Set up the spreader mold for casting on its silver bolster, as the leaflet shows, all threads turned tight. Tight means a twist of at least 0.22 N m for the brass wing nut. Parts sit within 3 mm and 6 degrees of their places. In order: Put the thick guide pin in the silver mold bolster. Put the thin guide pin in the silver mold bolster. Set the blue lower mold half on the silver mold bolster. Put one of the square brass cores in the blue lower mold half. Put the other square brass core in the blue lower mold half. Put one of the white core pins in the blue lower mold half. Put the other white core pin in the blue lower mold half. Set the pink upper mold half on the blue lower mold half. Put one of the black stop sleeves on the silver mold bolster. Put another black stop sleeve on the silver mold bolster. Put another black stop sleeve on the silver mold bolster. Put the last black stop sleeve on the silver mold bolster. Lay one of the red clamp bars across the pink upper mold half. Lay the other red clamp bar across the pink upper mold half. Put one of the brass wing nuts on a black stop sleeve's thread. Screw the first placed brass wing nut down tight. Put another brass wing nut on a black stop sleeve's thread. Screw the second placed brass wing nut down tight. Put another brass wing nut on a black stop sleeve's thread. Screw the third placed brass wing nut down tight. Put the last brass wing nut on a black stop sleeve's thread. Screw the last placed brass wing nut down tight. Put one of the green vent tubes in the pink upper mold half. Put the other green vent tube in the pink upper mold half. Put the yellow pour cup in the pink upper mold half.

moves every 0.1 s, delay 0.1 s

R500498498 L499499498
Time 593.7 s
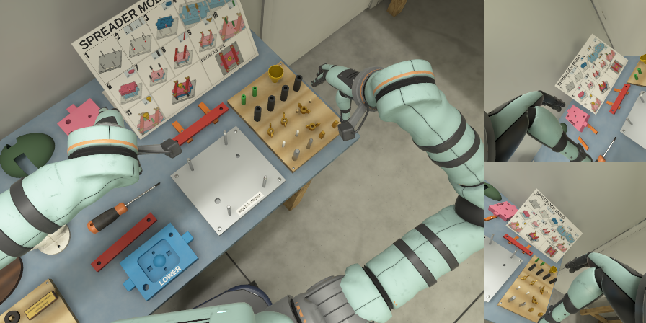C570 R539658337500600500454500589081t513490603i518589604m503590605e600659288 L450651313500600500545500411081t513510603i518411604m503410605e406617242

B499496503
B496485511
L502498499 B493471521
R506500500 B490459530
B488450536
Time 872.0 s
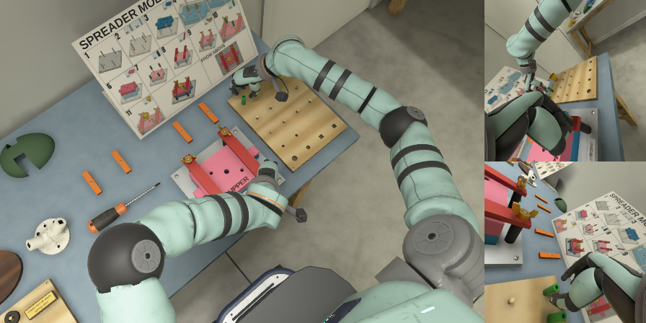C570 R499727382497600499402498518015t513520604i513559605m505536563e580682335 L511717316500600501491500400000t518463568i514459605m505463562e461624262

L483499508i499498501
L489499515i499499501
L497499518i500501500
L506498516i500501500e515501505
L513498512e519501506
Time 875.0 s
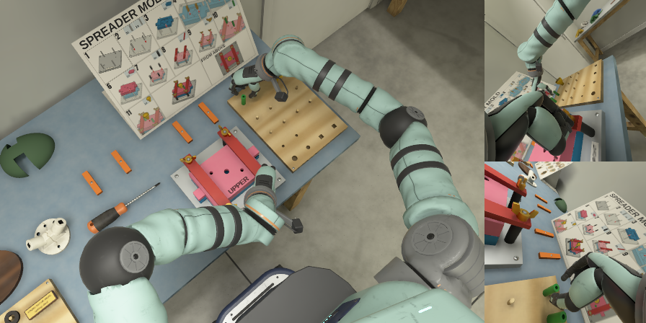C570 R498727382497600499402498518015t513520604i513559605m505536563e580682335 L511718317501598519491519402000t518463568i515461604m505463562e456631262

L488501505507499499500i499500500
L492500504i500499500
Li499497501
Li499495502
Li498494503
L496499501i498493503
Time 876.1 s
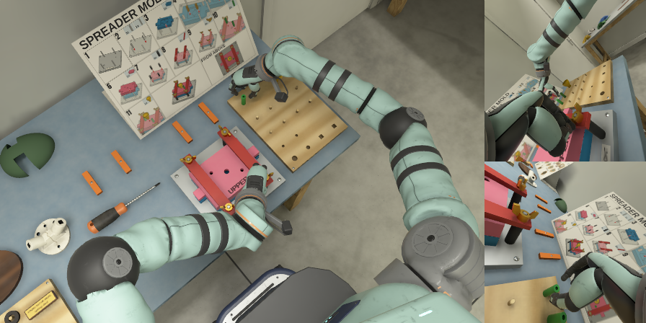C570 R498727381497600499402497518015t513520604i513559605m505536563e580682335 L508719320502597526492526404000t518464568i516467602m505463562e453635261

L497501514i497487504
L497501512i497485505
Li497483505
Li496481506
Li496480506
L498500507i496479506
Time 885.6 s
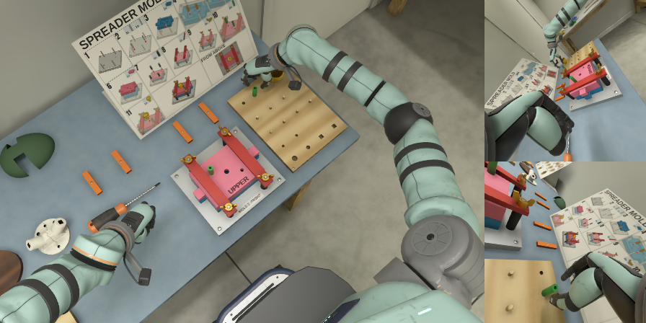C570 R506727388497600499401497517016t512519605i513560606m505537562e582680336 L450703289500600500468500405000t518463568i514460604m505463562e427603223

hold
hold
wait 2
R500503498t500506500i500494500
R500509497
R500510498t500506500i500494500
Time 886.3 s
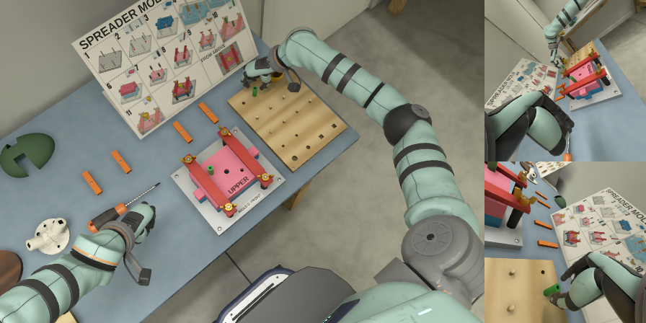C570 R506730388497600499401498517011t513523605i513556606m505537562e582681335 L450703289500600500468500405000t518463568i514460604m505463562e427603223

R500508498t500505500i500494500
R500504498t500505500i500494500
Rt500505500i500493500
Rt500502500
Rt500505498i501494498
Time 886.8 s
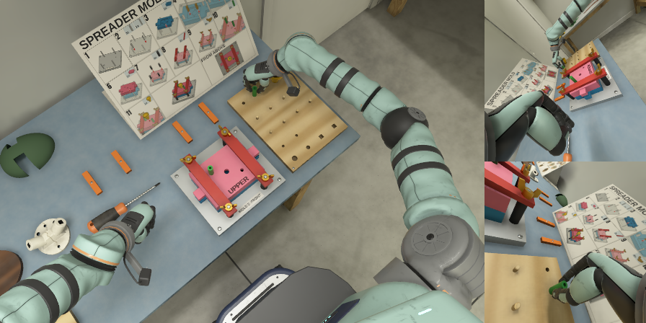C570 R506732388497600499401497517003t513527605i513550607m505537562e581682335 L450703289500600500468500405000t518463568i514460604m505463562e427603223

Rt501509497i502491496m500500497
hold
Rt501511497i501491497
R501497498m500500497
R500490498
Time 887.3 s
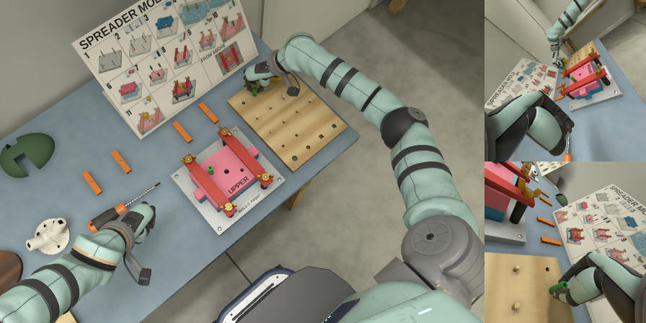C570 R506732388497600499401497517002t512529605i513549606m506537559e581682335 L450703289500600500468500405000t518463568i514460604m505463562e427603223

R499483495
R497479480t502509497i502490497m500500497
R495478464
R494478453500500500500
R493478448m500500498
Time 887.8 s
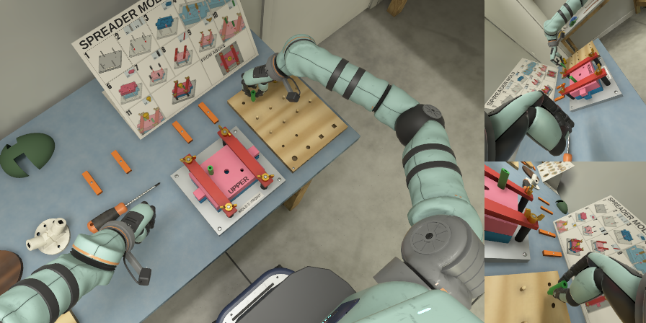C570 R504722375498600500401498517002t512529604i514548606m506537555e591679335 L450703289500600500468500405000t518463568i514460604m505463562e427603223

R493478447
R492479447
R492479446
R492479447
R493481449
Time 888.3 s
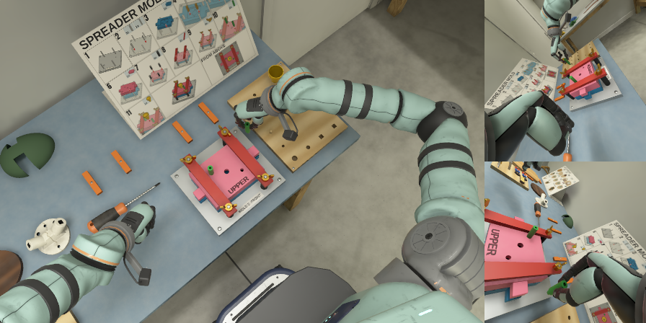C570 R500712346498600501401498517002t512529604i514548606m506537553e597674335 L450703289500600500468500405000t518463568i514460604m505463562e427603223

R494486452
R495496460
R496506469
R497512482t503510498m500501499
R499514492
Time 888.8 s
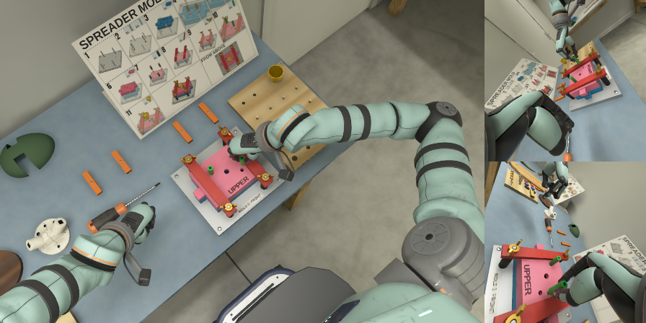C570 R498712328498600500401498517002t512529604i514548606m506538553e594677334 L450703289500600500468500405000t518463568i514460604m505463562e427603223

R500508497
hold
R501499499
hold
hold
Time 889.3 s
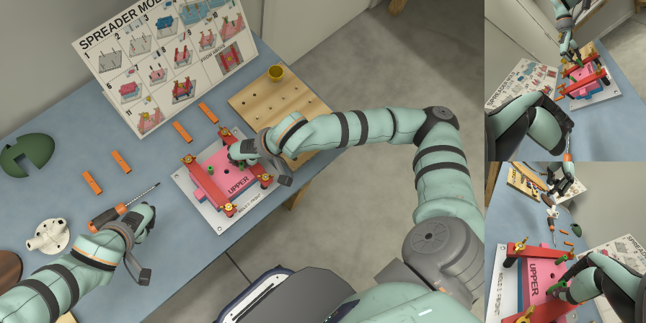C570 R498714328498600500401498517002t513529605i514549606m506538553e594679334 L450703289500600500468500405000t518463568i514460604m505463562e427603223

R500499499501500501500
R501499500502500502500
R501500499
R501501499
R501502499
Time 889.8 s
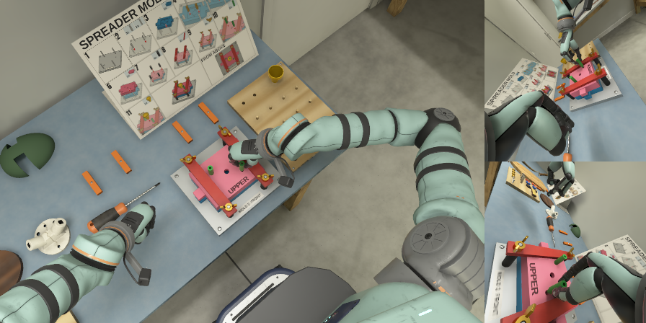C570 R498715328496600501402496517002t513529605i514549606m506538553e595680333 L450703289500600500468500405000t518463568i514460604m505463562e427603223

R500503499
R500505499
R500506499
R500504499
hold
